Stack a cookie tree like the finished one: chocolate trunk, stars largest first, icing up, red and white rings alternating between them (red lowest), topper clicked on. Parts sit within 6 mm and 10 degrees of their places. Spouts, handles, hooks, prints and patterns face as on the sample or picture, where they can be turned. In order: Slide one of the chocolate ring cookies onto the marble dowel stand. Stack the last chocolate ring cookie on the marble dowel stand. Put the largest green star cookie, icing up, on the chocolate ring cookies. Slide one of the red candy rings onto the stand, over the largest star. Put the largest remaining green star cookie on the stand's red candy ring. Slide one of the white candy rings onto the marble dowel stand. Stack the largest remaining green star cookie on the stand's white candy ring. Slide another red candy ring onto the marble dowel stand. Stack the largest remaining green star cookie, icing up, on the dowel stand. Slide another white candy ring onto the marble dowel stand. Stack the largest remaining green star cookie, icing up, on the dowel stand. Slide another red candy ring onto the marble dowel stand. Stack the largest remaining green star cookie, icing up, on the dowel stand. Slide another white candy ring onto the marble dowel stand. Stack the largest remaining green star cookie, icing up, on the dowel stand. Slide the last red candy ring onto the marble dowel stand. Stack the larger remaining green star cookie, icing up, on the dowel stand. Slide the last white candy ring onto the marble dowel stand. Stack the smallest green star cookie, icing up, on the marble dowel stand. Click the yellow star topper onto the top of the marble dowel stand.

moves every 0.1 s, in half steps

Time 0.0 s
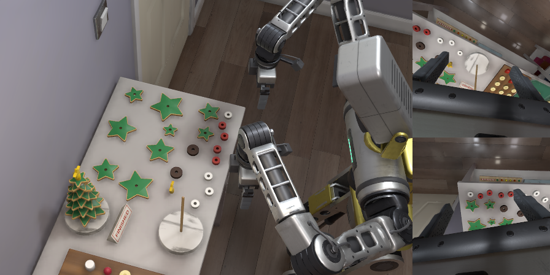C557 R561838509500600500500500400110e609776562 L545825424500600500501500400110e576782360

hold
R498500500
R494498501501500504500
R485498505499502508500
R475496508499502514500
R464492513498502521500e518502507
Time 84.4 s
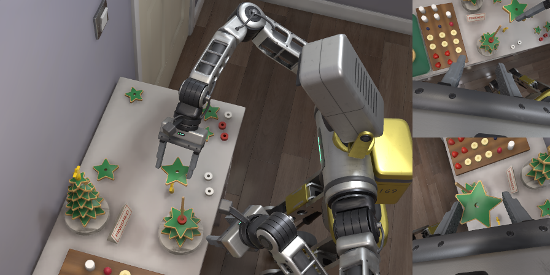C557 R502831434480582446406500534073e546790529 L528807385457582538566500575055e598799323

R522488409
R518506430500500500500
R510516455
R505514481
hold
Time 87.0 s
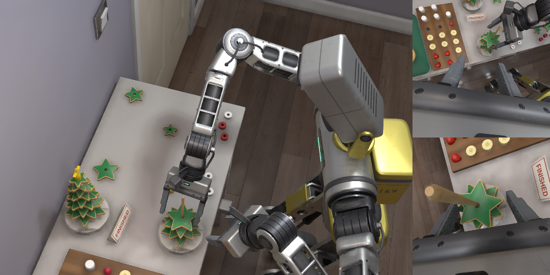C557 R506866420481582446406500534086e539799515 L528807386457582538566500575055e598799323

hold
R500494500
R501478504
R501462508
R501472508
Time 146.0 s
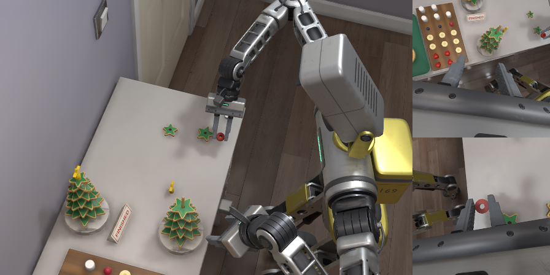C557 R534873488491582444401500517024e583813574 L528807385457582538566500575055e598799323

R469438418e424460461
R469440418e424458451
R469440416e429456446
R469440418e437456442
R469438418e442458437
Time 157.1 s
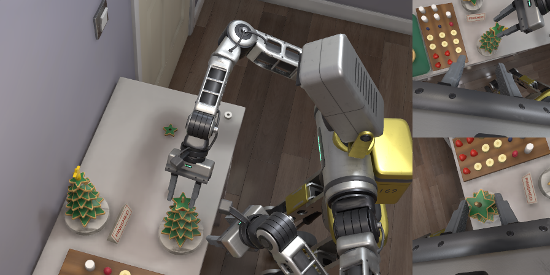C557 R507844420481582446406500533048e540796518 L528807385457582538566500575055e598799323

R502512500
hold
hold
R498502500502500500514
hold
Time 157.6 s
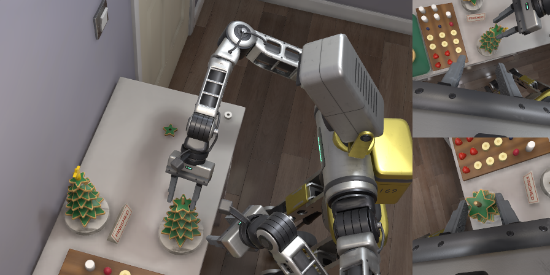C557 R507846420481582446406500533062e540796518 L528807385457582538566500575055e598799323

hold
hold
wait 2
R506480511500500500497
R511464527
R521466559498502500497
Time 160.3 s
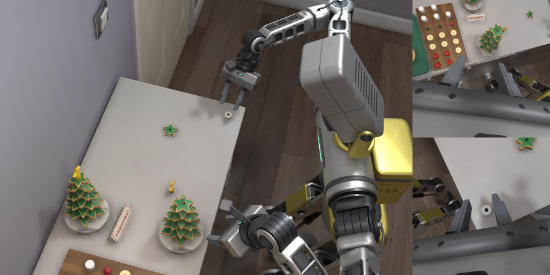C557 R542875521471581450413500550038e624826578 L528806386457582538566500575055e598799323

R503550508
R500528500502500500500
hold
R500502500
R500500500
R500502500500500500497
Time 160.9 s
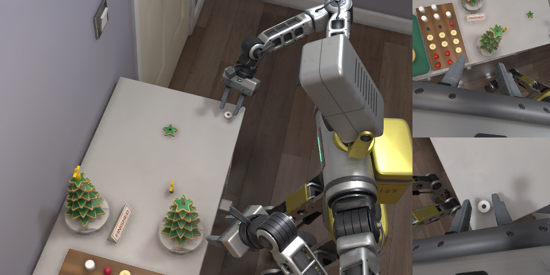C557 R543884523471582450413500550038e624825578 L528807385457582538566500575055e598799323

R498514500
R498530500500500500497
R498534500
R500530500500500500497
R500518500
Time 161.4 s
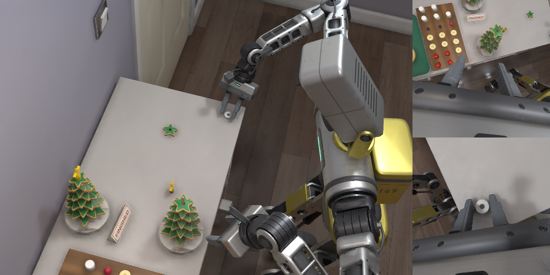C557 R542891523471582450413500549029e621824578 L528807386457582538566500575055e598799323

R500506500500500500497
hold
R500500500500500500497
hold
hold
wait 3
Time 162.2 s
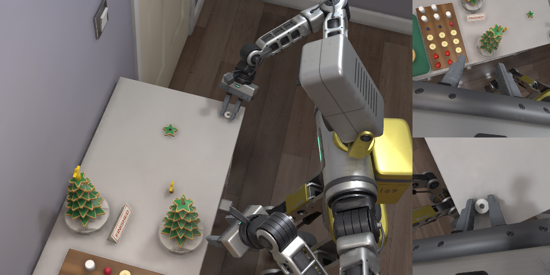C557 R542892523471582450413500549024e621824579 L528807385457582538566500575055e598799323

R500478498
R499454492
R488438466
R479432439
R471436420
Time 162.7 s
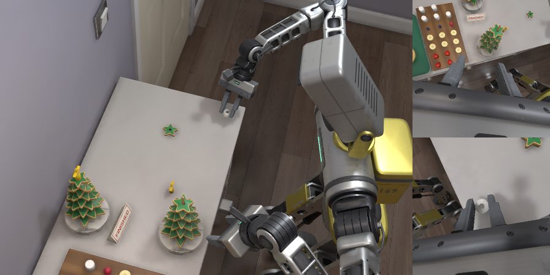C557 R540880516471582450413500550024e617823579 L528807386457582538566500575055e598799323

R470442410
R469446406
R469446406
R469446408e392454475
R469446408
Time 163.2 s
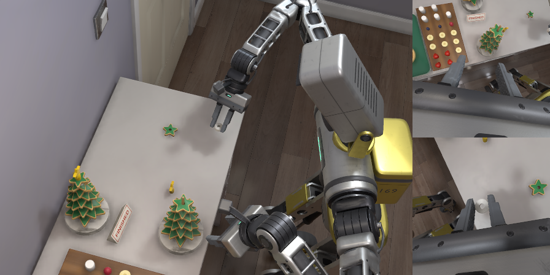C557 R532865491472582451413500549024e590814576 L528807386457582538566500575055e598799323

R467446408
R467446406
R467446408
R469448408e423448433
R469446408498500500500e432448425
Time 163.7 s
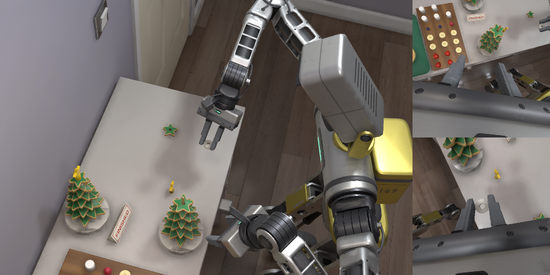C557 R523850466472582451413500549024e564800561 L528807386457582538566500575055e598799323

R469446408
R469446408
R469446408
R467448406
R467454406
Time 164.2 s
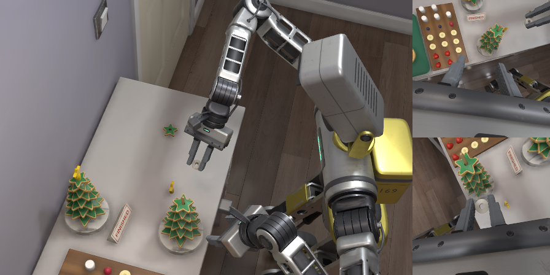C557 R515837443472582450413500549024e550790538 L528807386457582538566500575055e598799323

R467464404e471476404
R467478406e477484405
R475500427
R484516454
R490514479
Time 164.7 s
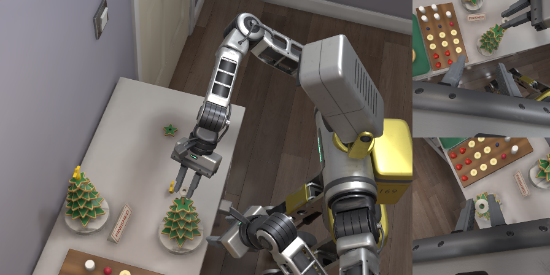C557 R507832420472582450413500549024e544788516 L528807385457582538566500575055e598799323

R497506494
hold
hold
hold
hold
R502510500
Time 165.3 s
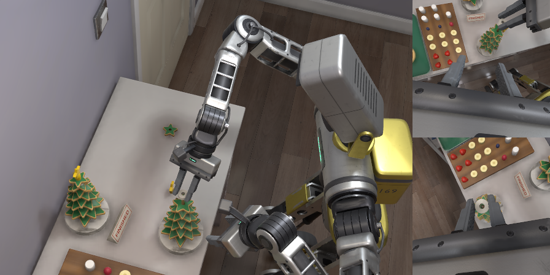C557 R507833419472582450413500550024e543788516 L528807385457582538566500575055e598799323

R502522500
R500532500
R500536500
R500534500
R500530500
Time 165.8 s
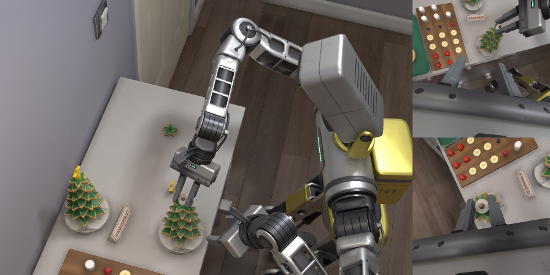C557 R507840419472582450413500549024e542791516 L528807385457582538566500575055e598799323

R500518502
hold
R500500500
hold
R500500500500500500531
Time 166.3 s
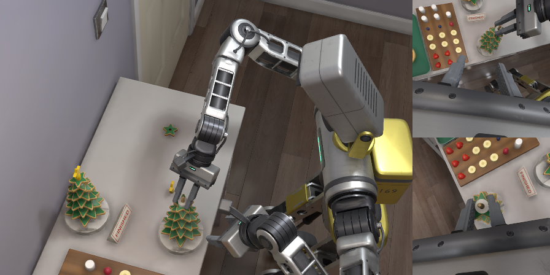C557 R507843419471582450413500550026e542792516 L528807385457582538566500575055e598799323

hold
hold
hold
R500496502
R506482509
R512470520
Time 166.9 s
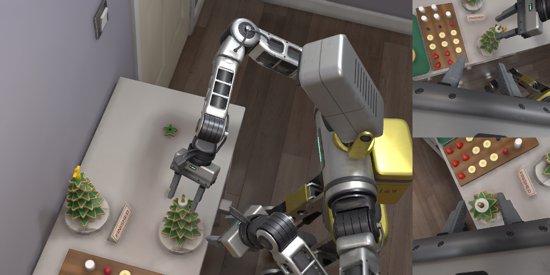C557 R507842420471582450413500550055e542791517 L528807385457582538566500575055e598799323

R521472549
R524486577500502500500
R510508592500510500500
R494532592502518498500e527504572
R484546590502520498500
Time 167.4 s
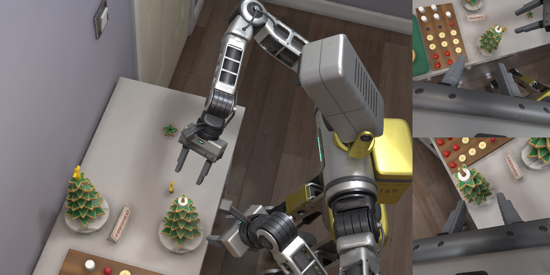C557 R511841439468582452417500556055e548790535 L528806386457582538566500575055e598799323

R480548591500520500500
R480548593500520500500
R482548593500518500500
R482548591502518500500e535526557
R482548591502520500500e536524553
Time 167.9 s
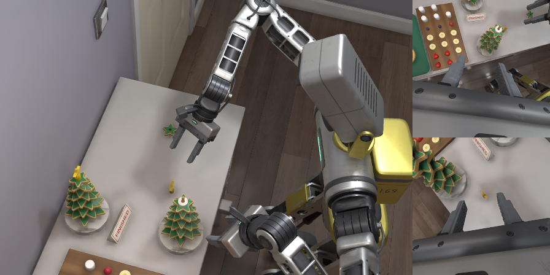C557 R505854464460582459428500570055e557797552 L528807386457582538566500575055e598799323

R480548593500520500500e537528548
R482548593500518500500
R482548593500518500500
R482548591502520500500
R482550582502518500500
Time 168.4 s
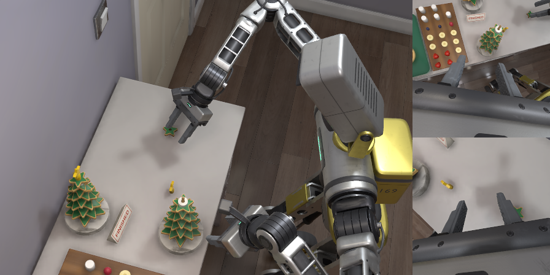C557 R500867489453582467442500581055e567806565 L528807386457582538566500575055e598799323

R484552572500512500500
R489558561e521522517
R489560555500502500500
R491550542
R495538529
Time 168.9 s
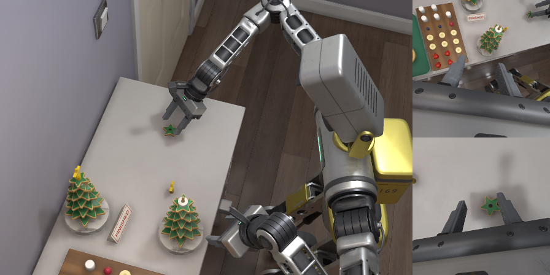C557 R497882505452582469446500584055e573813569 L528807386457582538566500575055e598799323

R499520514
R499506504
hold
hold
R500514498500500500497
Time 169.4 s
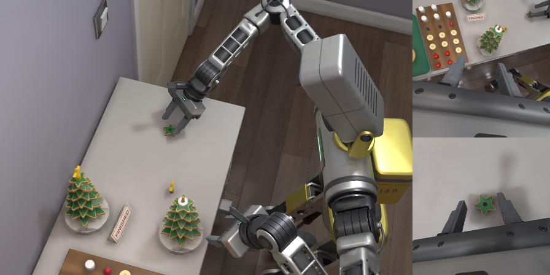C557 R497885507451582469447500584055e573814570 L528807385457582538566500575055e598799323

R500530498
R500536500500500500497
R500530500
R500518500500500500497
hold
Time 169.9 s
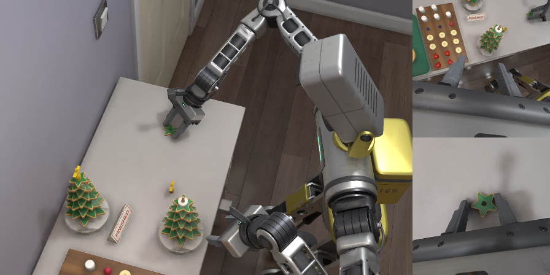C557 R497892507452582469446500584046e571816569 L528807385457582538566500575055e598799323

R500500500500500500497
hold
R500500500500500500497
hold
hold
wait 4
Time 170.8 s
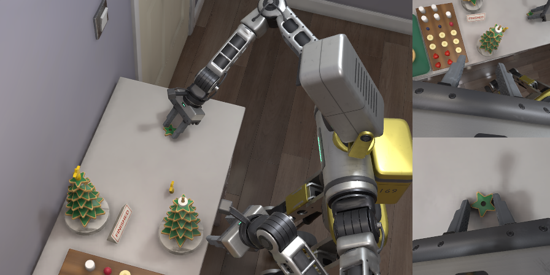C557 R497892507452582469446500584042e571816569 L528807385457582538566500575055e598799323

R500480498
R501456494e507478503
R501436473500494500500
R505430450500488500500
R508430430500484500500
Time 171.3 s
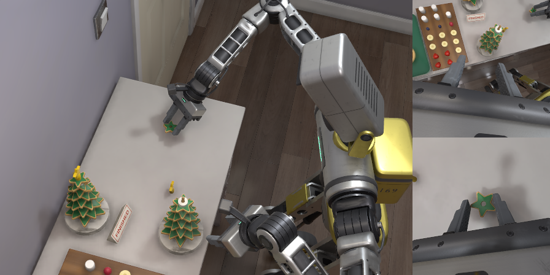C557 R497880502453582467443500582042e571811568 L528807386457582538566500575055e598799323

R511434417500482500500
R513436412500480500500e463462466
R511436413500480500500
R511436413500480500500
R511436415500480498500
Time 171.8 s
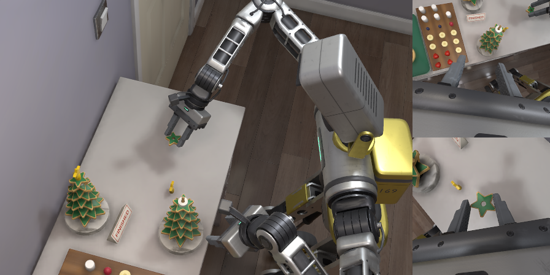C557 R500862478459582460429500571042e562802559 L528807385457582538566500575055e598799323

R511436415500480498500
R511436413500480500500
R511436415498482500500
R511436415498480500500e472466444
R511436415500478500500
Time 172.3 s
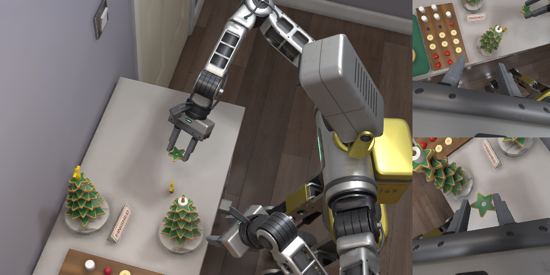C557 R503845455468582453417501556042e553794546 L528807386457582538566500575055e598799323

R513438412500478502500
R512446410500478500500
R512454408500478500500
R513470404498480500500
R513486404498484500500
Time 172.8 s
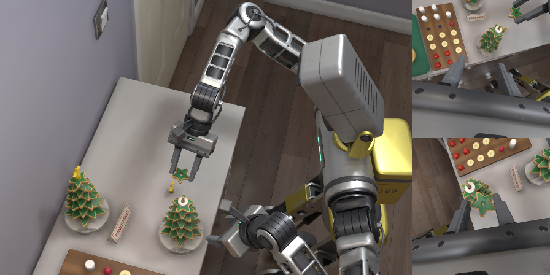C557 R507831430478582447408500538042e545789526 L528807385457582538566500575055e598799323

R509504427500490500500
R504516455500494500500
R501514482
hold
hold
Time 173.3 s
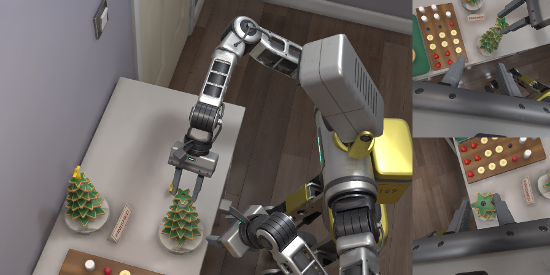C557 R508833419482582446406500533042e542790517 L528807386457582538566500575055e598799323

R500500500
R500502500
R500510500
R500518502
R500522502498500500500
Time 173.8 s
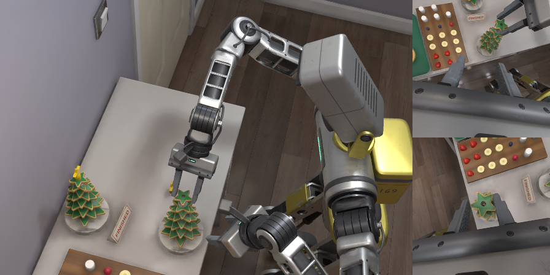C557 R508836419481582446406500533042e542791517 L528807385457582538566500575055e598799323

R500522502e499504504
R500522500
R500520500
R500514500
hold
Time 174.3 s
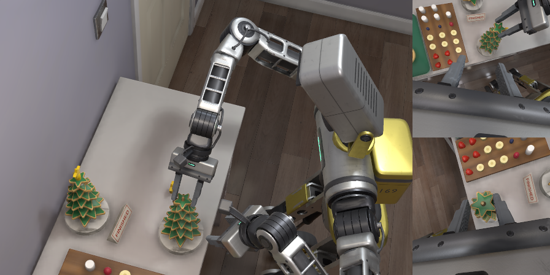C557 R508840419481582445406500533042e542792518 L528807386457582538566500575055e598799323

hold
R500502500500500500514
hold
hold
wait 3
R504482509500500500497
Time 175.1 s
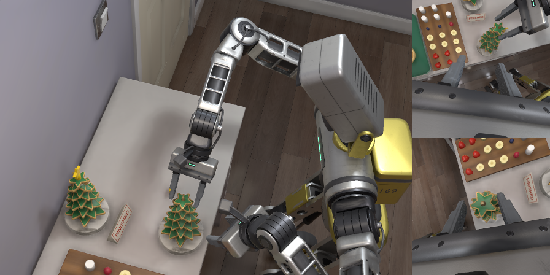C557 R508841419481582445406500533056e542792518 L528807385457582538566500575055e598799323

R507468525502500500496
R512476555
R512500577504498499497
R498538578508494499500
R481570566509490496497
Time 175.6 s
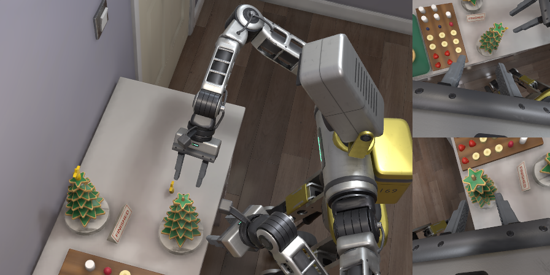C557 R510839434482583448405499531049e545793530 L528806386457582538566500575055e598799323

R474586558511488496500
R472588558512490498497e495540519
R472588558512490498500e497536517
R473586556512490498497
R478584547511492496500
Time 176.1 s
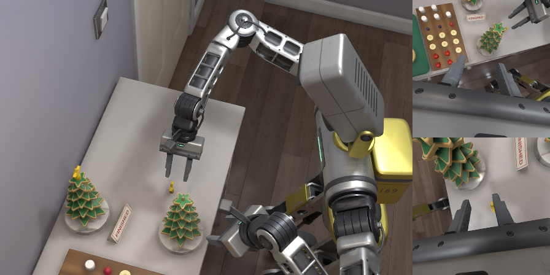C557 R503863450490589455402500522040e544804536 L528806386457582538566500575055e598799323

R482580536508494499497
R490566522504496499500
R496548511502500500497
R498526502
R500508500500500500500
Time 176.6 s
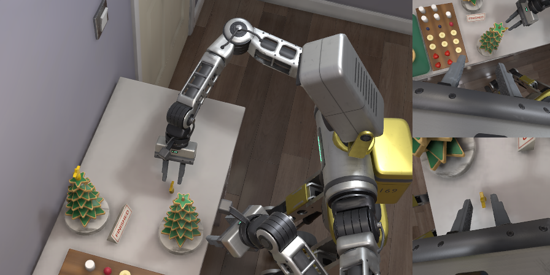C557 R500878455492591459402500519034e543812537 L528807385457582538566500575055e598799323

hold
hold
R500518500500502500485
R500536500500504500500
R500542500
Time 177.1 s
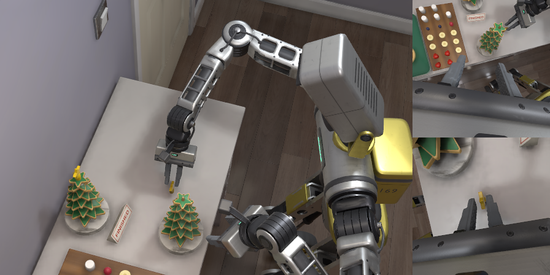C557 R500883455492591459402500520019e543814536 L528807385457582538566500575055e598799323

R500536500
R500522500
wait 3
R500498500500500500481
hold
hold
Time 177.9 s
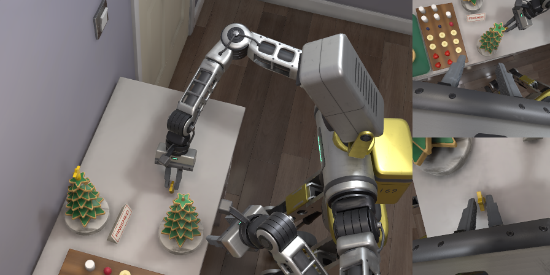C557 R500887455492591459402500520019e542817536 L528807385457582538566500575055e598799323

hold
hold
hold
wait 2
R500490500
R500470500
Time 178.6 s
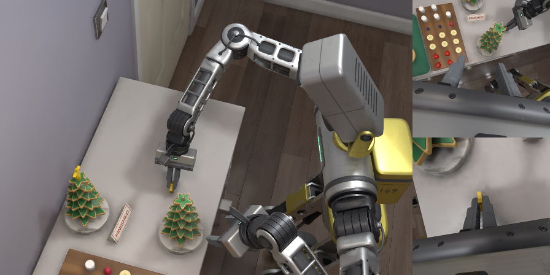C557 R500886455492591459402500520006e542816536 L528807385457582538566500575055e598799323

R500442498
R501418494e507452503
R504402487
R506398477500502500500
R508402466500504500500
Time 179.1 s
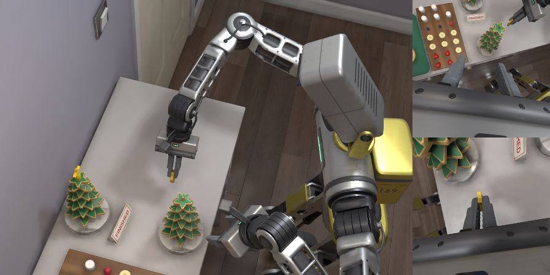C557 R501864452491591459402500521006e544805536 L528807385457582538566500575055e598799323

R509406458500506500500
R510408452500508500500
R511410447500508500500
R512412445500508500500
R514416441500508500500
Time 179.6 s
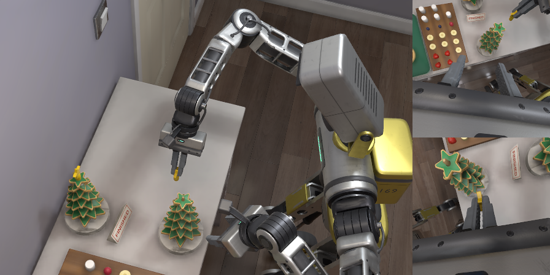C557 R504839439488591460404500528006e544792525 L528807386457582538566500575055e598799323

R515424434500508500500
R517438426500508500500e508458432
R516464430500506500500
R511498449
R505514473498502500500
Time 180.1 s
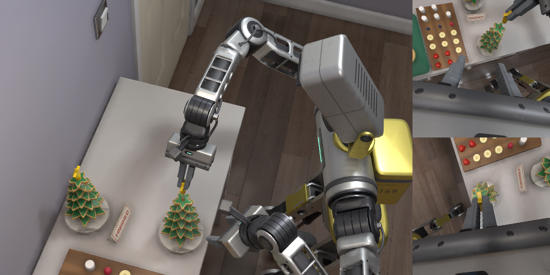C557 R508827422486591461406500533006e544784509 L528807385457582538566500575055e598799323

R502512489
hold
hold
hold
R498508502
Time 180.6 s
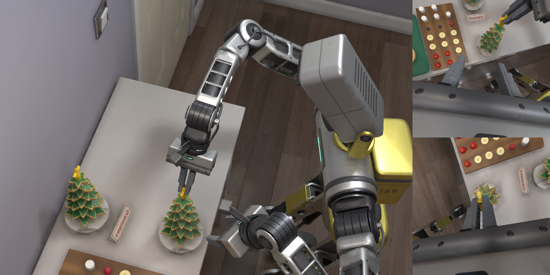C557 R508828420486591460406500534006e544785508 L528807385457582538566500575055e598799323

R498514502
R498516500
R500514500
R500510500
hold
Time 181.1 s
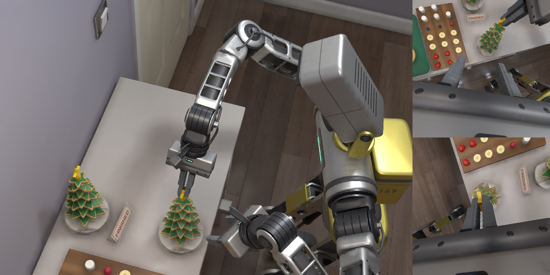C557 R508832421486591460406500534006e544786509 L528807385457582538566500575055e598799323

R500502500
hold
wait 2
R500506500
R500514500
R500518500
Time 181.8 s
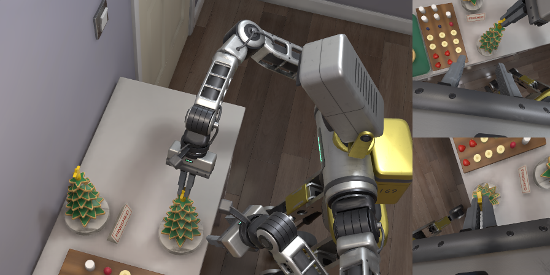C557 R508832421485590460406500534006e543786509 L528806386457582538566500575055e598799323

R500524498
hold
R498524498
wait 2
R498516498
R500510498
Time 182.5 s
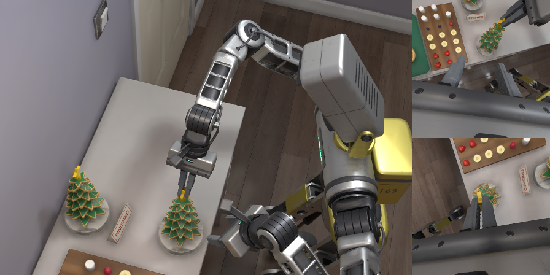C557 R508832421485590460406500534006e543786510 L528807386456582538566500575055e598799323

R500502498
R500496498
hold
R500496500
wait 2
R500500500
hold
R500500500500500500500
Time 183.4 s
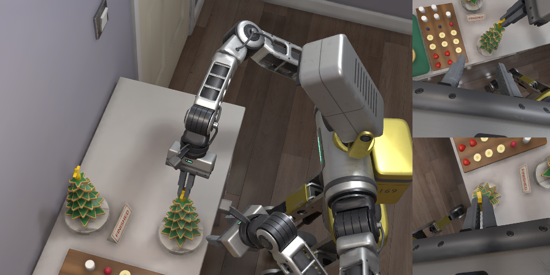C557 R508832421486591460406501534006e543786509 L528806386457582538566500575055e598799323

hold
R500500500500500500534
hold
hold
hold
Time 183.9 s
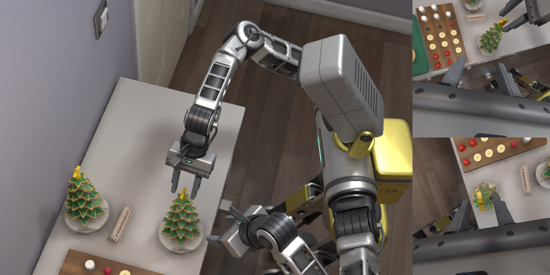C557 R508832421486591460406501534040e543786509 L528807385457582538566500575055e598799323

R500492502
R503474504500500502500
R504454511
R509442527
R514444546
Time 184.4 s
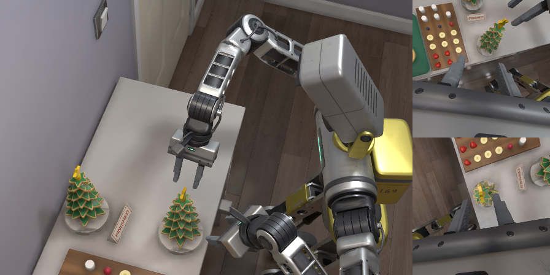C557 R509822425485591460406500534040e545783511 L528807385457582538566500575055e598799323

R524460567
R527476572
R521486559
R513492538
R507498517
